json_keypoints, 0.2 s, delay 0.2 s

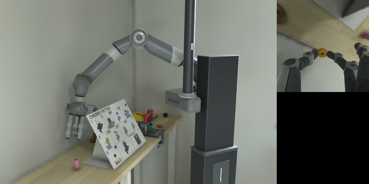R 280 664 129, 2 15 -99, -93 36 3, 24, tips 0 -26 175, 30 97 175, 0 21 177, -30 100 174. Base. Camera -1246 993 654, 89 -42 -19, -43 -90 0
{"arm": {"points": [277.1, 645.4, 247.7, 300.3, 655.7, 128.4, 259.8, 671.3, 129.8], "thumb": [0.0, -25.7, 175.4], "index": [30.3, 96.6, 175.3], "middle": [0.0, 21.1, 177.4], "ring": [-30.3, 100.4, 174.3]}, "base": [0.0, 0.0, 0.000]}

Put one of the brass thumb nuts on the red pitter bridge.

{"arm": {"points": [343.6, 570.8, 309.7, 360.8, 580.5, 190.5, 335.8, 594.3, 191.5], "thumb": [0.0, -15.3, 171.9], "index": [30.3, 94.9, 175.9], "middle": [0.0, 5.9, 172.0], "ring": [-30.3, 94.5, 176.6]}, "base": [0.0, 0.0, 0.001]}
